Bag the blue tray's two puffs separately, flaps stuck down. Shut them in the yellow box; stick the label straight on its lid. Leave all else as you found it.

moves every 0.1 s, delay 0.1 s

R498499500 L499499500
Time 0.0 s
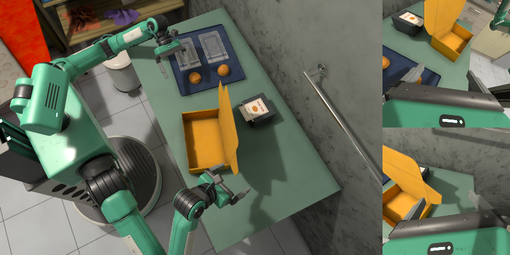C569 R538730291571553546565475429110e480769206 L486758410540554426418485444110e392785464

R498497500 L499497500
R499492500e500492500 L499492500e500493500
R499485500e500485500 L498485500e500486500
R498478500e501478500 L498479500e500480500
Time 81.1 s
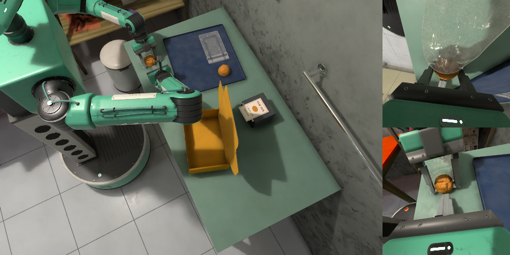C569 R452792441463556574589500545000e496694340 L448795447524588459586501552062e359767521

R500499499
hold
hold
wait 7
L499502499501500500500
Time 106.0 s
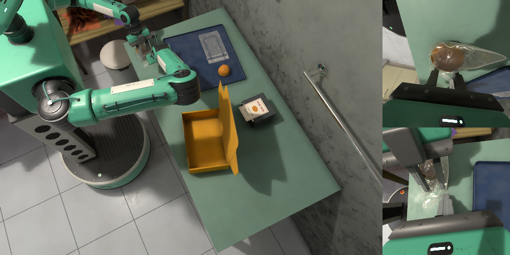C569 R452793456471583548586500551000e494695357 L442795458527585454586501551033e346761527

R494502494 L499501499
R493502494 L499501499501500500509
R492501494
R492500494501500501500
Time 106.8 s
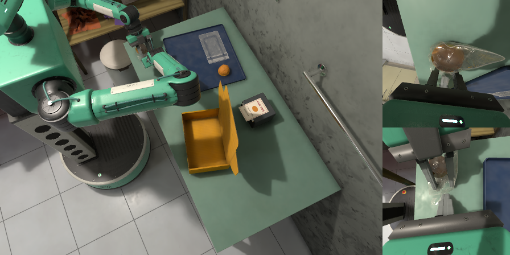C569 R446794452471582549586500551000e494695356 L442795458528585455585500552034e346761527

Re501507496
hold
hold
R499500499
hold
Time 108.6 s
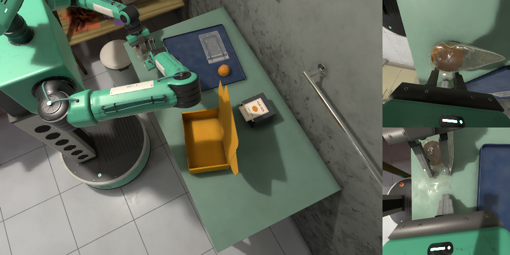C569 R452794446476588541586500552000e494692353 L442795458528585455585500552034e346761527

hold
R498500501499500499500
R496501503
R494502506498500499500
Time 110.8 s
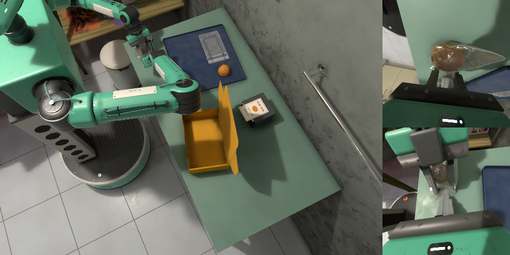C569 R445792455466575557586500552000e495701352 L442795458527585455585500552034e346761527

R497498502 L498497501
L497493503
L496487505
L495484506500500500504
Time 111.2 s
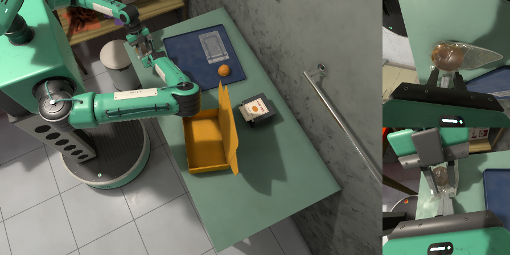C569 R444792456464572559586500552000e495703351 L441794458527585455585500552034e346761528

L494482505501500501500
L494482504502500502500
L496485503
L497488502502501501500
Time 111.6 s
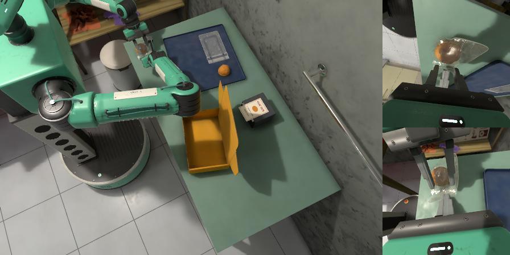C569 R444792456464572559586500552000e495703351 L439787461526586456585501552038e346757531

L498493500
L498497499500500500503
hold
hold
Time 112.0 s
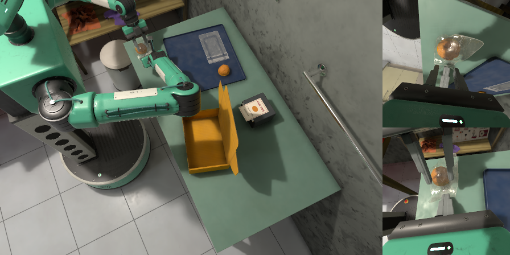C569 R444792456464572559586500552000e495703351 L438784462526586457586501552041e346756532

hold
hold
R497498500501500500500
R495496501503500501500
R494495503504500502500
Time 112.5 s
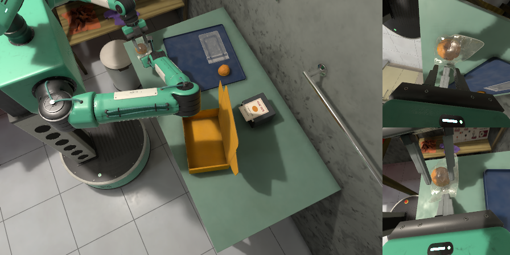C569 R443791457464571561586500552000e495704351 L438784462526586457586501552041e346756532

R493496504504500503500
R493498505504500503500
R493501506504500502500e499519495
R494503504503500501500e498522495
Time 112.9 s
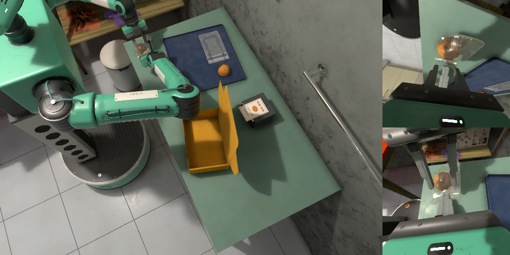C569 R441791459461566564586500552000e494709350 L438784462526586457586501552041e346756532

R495504502502500501500e498519495
R497504501
R498504501
hold
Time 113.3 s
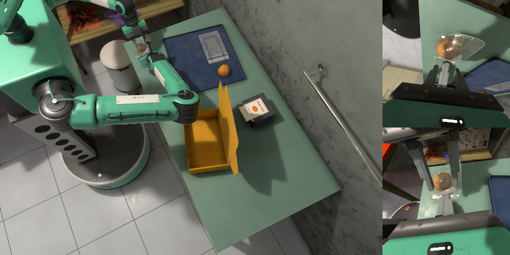C569 R440793460460564565586500552000e494714349 L438784462526586457586501552041e346755532

hold
hold
R498499499
hold
hold
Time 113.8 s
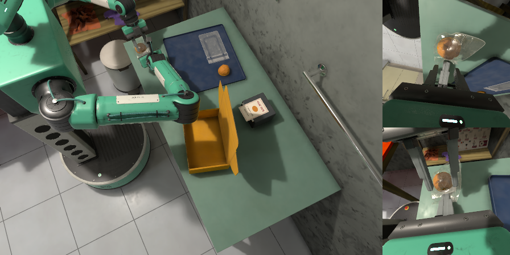C569 R440793460460564565586500552000e494714349 L438784462526586457586501552041e346755532

R499501499
R499502499
R499503499
R498503499
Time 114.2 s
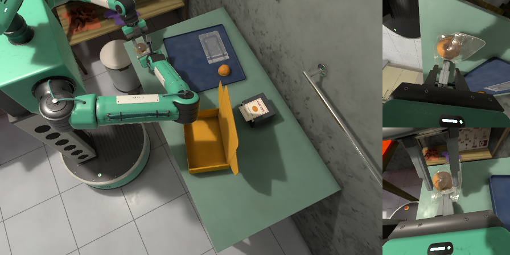C569 R440794461460564565586500552000e494715349 L438784462526586457586501552041e346755532

R498503499
R499499499
hold
hold
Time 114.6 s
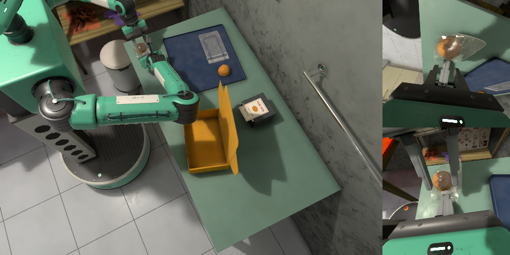C569 R440794460460564566586500552000e494715349 L438784462526586457586501552041e346755532

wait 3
R498500499
R498501499
hold
R499501498
hold
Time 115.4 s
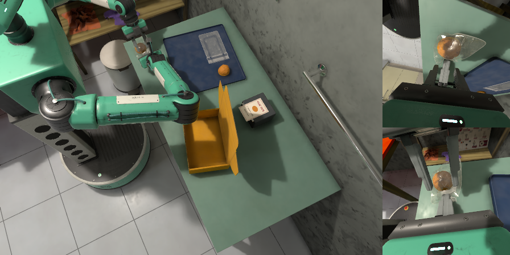C569 R440794461460564566586500552000e494715349 L438784462526586457586501552041e346755532

hold
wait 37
L502498496501500501503
R499502499 L505497492502500501505
L507497488502500501500
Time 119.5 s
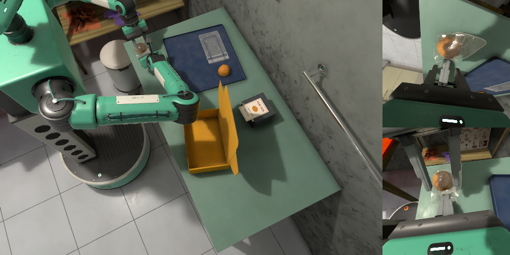C569 R440794461460564566586500552000e494715349 L439784461525587457586501552046e347756531

L508498486502500501500
L509500484
L509502485
L506506489
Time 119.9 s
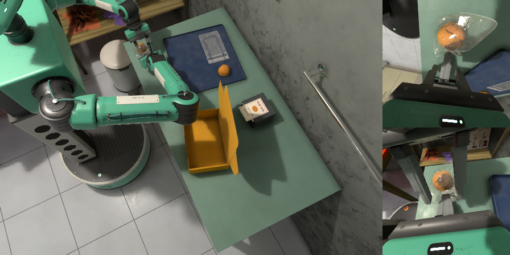C569 R440794461460564566586500552000e493715349 L443783455524588459586501552046e355759528

L503510492
L501511496
L499511500
L497509503
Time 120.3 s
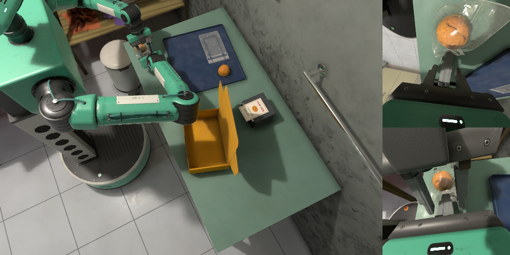C569 R440794461460564566586500552000e494715349 L444788453524588459586501552046e357761526

L496507506
L495506507
L495506507
L496505506
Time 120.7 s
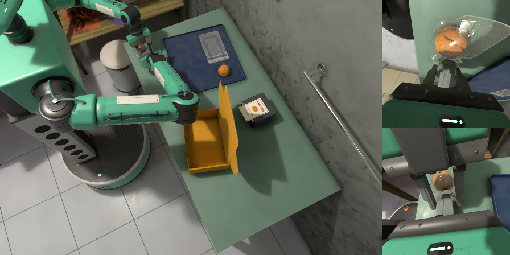C569 R440794461460564566586500552000e493715349 L442791455524588459586501552046e353761527

L497503505
L498502502
hold
hold
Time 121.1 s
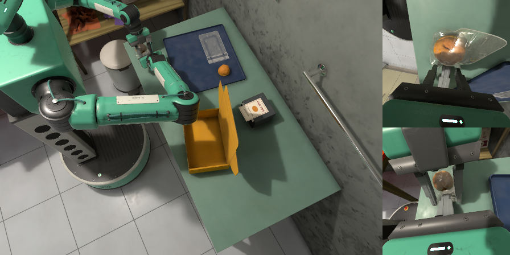C569 R440794461460564566586500552000e494715349 L442793457524588459586501552046e350760528

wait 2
L499499500500500500511
hold
L499499499500500500521
hold
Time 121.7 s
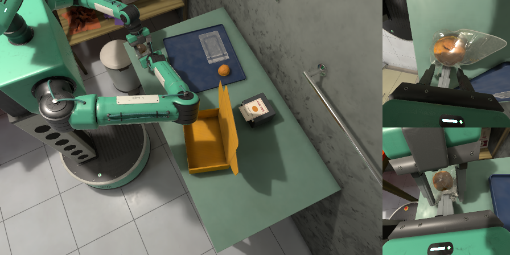C569 R440794461460564566586500552000e493715349 L441793457524588459586501552057e350760528

L499499499500500500518
hold
L499500499500500500511
L499500499
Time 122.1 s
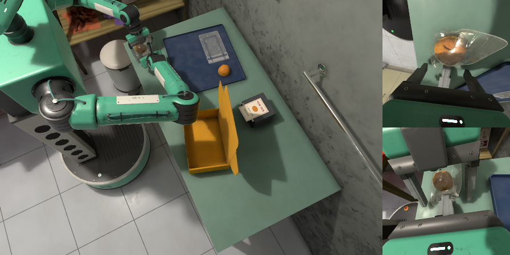C569 R440794461460564566586500552000e493715349 L441793457524588459586501552103e350760528

hold
L499499500
hold
L499499499
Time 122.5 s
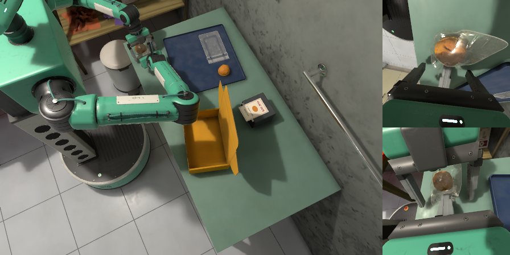C569 R440794461460564566586500552000e493715349 L441793457524588459586501552104e350760528

hold
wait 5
R498500498
R498499498500500500512
R498498499
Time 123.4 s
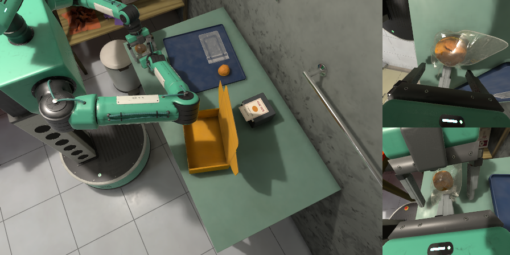C569 R440794460460564566586500552000e494715349 L441793457524588459586501552104e350760528

R498497499501500500519
R498497499
R498498499501500500516
R498499500501500501500
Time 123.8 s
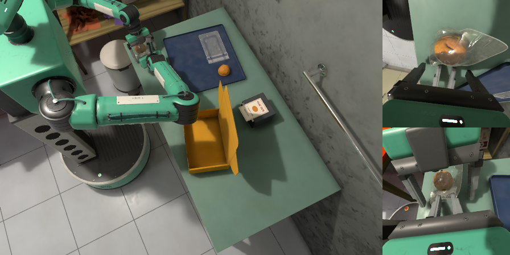C569 R440793460460563566586500552035e494715348 L441793457524588459586501552104e350760528

R498499500501500501509
hold
R498499499501500500500
hold
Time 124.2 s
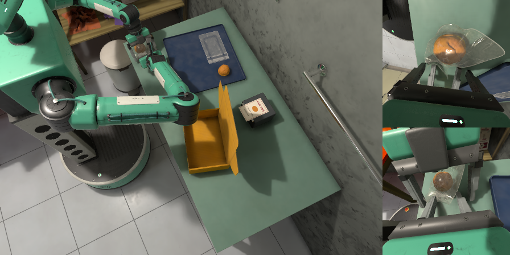C569 R439793461459562567586500552050e493716348 L441793457524588459586501552104e350760528

R499499499501500500500
hold
hold
hold
R500499495 L498498499501500500504
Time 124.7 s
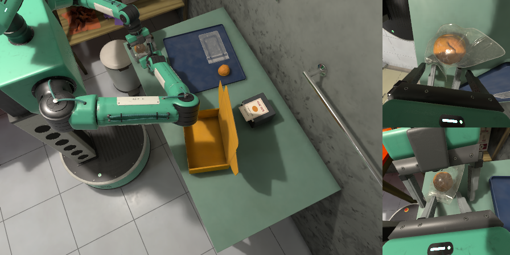C569 R439793461459561568585500552050e493716348 L441793457524588459586501552104e350760528

R502499492 L497496498501500500506
R505498488 L497492497
R506498486500500500497 L498486497
R506498485 L498481498501500501500
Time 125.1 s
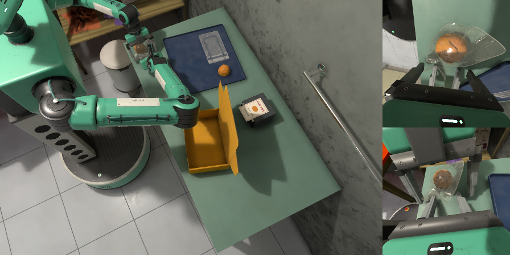C569 R441793457459562568586500552050e494716343 L440791457524588460585501552110e351759528

R504497485500500500482 L498479498502501501493
R501495483 L497480498503503501500
R499494480500500500482 L496482497504505502479
R497494478 L495488496505508502500
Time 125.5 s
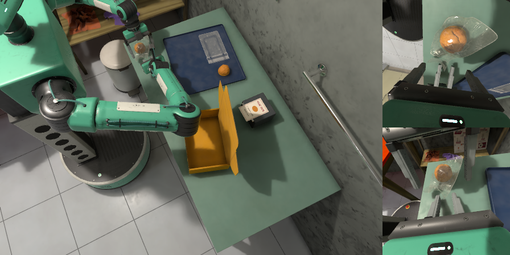C569 R443792452459562567586500552029e494716337 L439783456522590461586500550103e354758529

R497494478500500500489 L495493495506511503482
R497494482e500494486 L494495495507513503500
R497495486e500495489 L493496496508514503489
R497497492e500498493 L493497497507513503500
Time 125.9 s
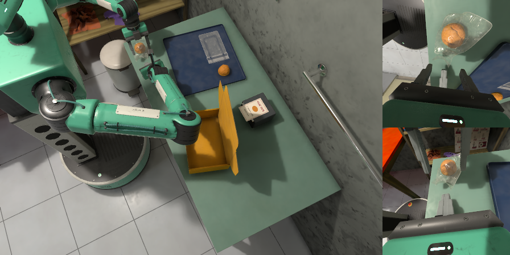C569 R443790443459562568586500552000e494713329 L437780455513593467593500537071e362755530

Re500500497 L495498497505510502500
L497498497503506501500
L498499499
R498499500
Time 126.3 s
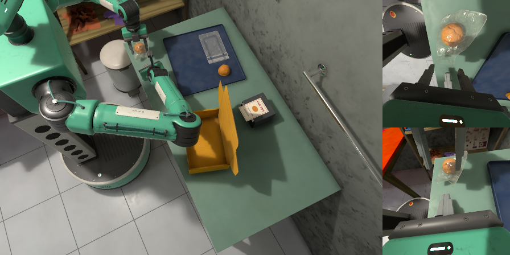C569 R442789441459562568586500552000e494712328 L435779454506596473597500523060e367754529

hold
R499499499 L500499499500499500494
R501499495 L500500496502499501500
R504499489 L501501492505500501491
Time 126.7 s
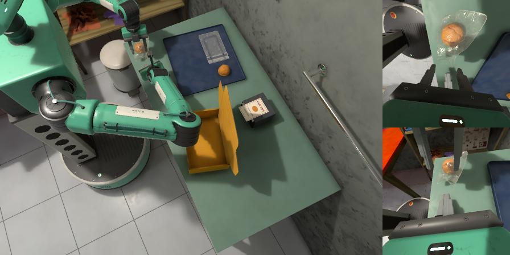C569 R442789441459562567586500552000e494712328 L435779454506596473597501523054e367754529

R506499484 L501502488507501501500
R508500481 L502503485508500502490
R507500483 L502503484508500502500e528498489
R506499487 L502503485508500502494e530489494
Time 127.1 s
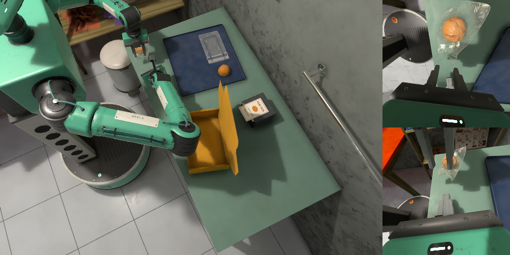C569 R446789435459562568586500552000e493713320 L436780448503598483597501523035e375755525

R503499493 L501505488508500502500e528485497
L501509490507500502500e524487497
L501514493506500501500e515494495
L500517497505500501500
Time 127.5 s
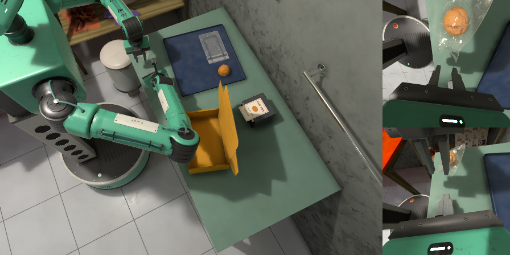C569 R447789432459562568586500552000e492715315 L437784444501600494597501523029e387751523

L499518499504500501500
L498517500503500501500
L498510504502500500500
L498503508
